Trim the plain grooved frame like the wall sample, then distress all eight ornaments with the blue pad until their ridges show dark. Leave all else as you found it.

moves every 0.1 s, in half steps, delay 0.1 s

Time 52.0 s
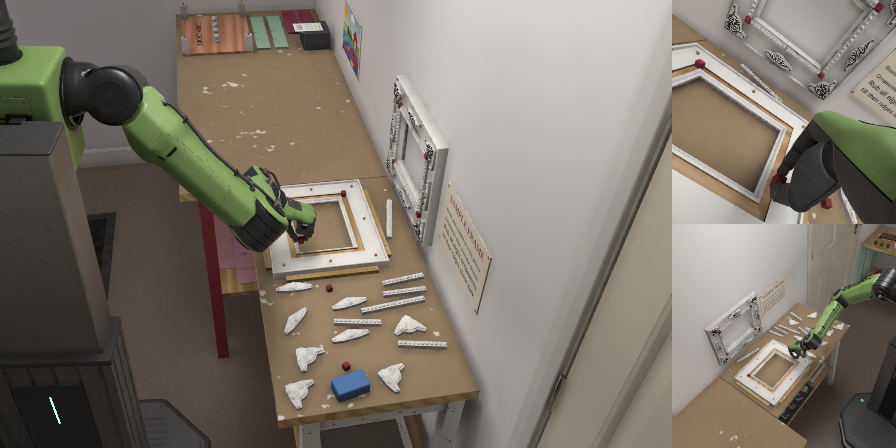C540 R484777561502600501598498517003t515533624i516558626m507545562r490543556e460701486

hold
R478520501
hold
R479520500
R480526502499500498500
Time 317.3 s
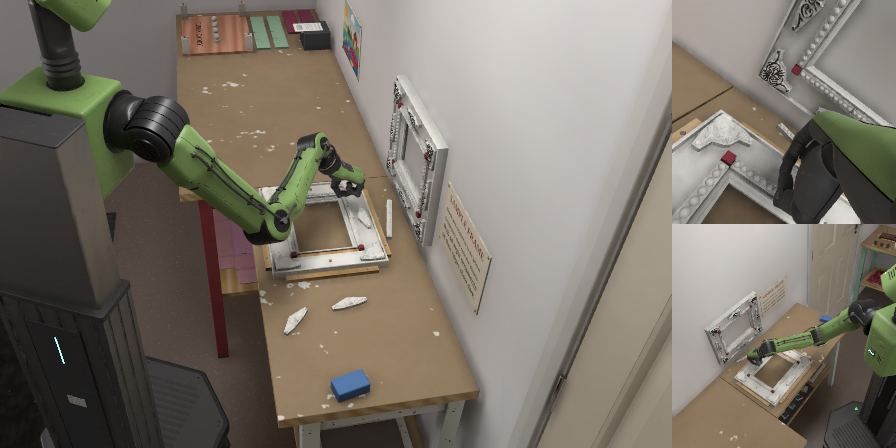C540 R517778611501600503597499524000t517539606i519551607m507545563r490543556e463738535

R486520527m500499504r500498503
hold
Ri500499499m500500502r500499501
Rr500500501
hold
Rt502502500i500500501
Rt514507501i498511508m500498508r500499503
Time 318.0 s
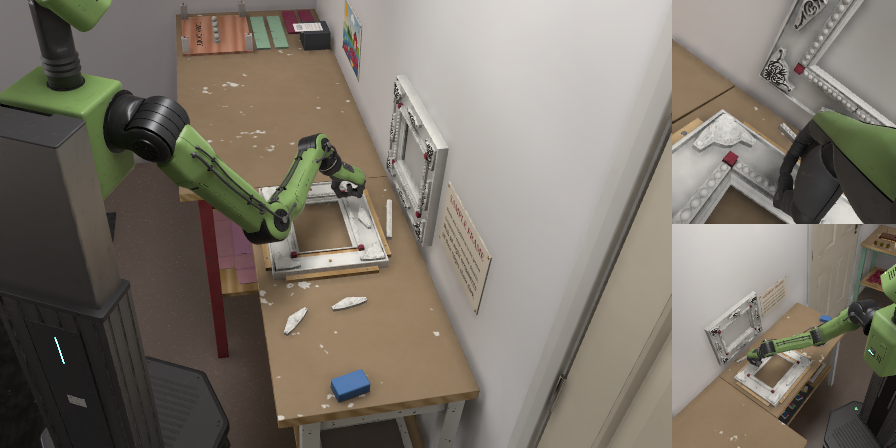C540 R518780612500600503597499524000t518539606i520551608m507544568r490541560e463738536

Rt534521498i498549513m498510539r500497521
Rt543536487i500578499m497554557r497524553
Rt533546475i506573487m498601533r493577552
Rt510547467i509547477m500600497r492606515
Rt494534475i508519484m501562476r495584485
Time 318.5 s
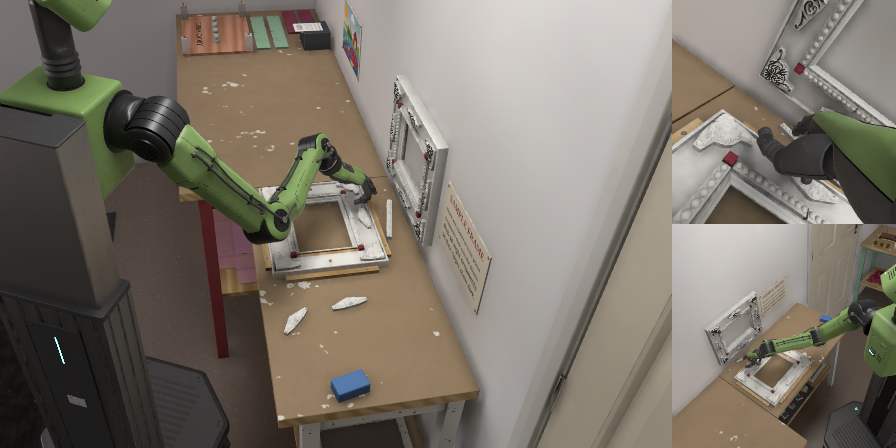C540 R518780612500600503597499524033t566586586i523635606m504632619r484606621e463738536

Rt494516487i504504496m501512492r499530485
Rt494503502i502495505m500486510
Rt495492511i502483514m500436521r502467518
Rt489484517i502479516m501401488r505417506
Rt479479516i502477514m501411448r507403464
